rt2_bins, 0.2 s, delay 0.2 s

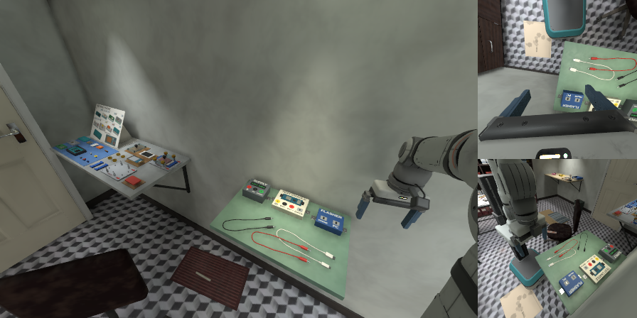R 481 -121 264, 0 0 -100, 0 100 0, 110. Base. Camera 8 188 696, 82 24 -53, 28 -96 1

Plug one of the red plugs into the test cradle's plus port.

0 126 127 129 128 128 128 0 129 128 128
